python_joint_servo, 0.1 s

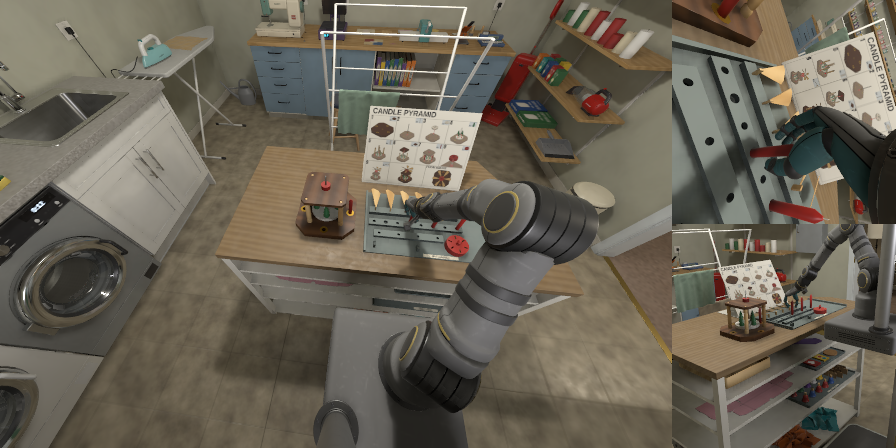R joints 28 29 21 116 24 -3 -63, 531 -52 69, 10 -25 -96, 94 35 0, 28, tips 12 19 105, 20 60 106, 5 59 105. Torso joints 587. Base. Camera 12 167 709, 58 6 -81, 11 -99 0
arm.servo_j([0.480, 0.513, 0.366, 2.027, 0.427, -0.056, -1.108])
arm.gripper.move(0.028)
arm.move_thumb(0.012, 0.019, 0.105)
arm.move_index(0.020, 0.060, 0.106)
arm.move_middle(0.005, 0.059, 0.105)
torso.move(0.587)
base.move(0.000, 0.000, 0.000)

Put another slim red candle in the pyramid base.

arm.gripper.move(0.018)
arm.move_thumb(0.012, 0.025, 0.105)
arm.move_index(0.020, 0.053, 0.105)
arm.move_middle(0.005, 0.054, 0.105)
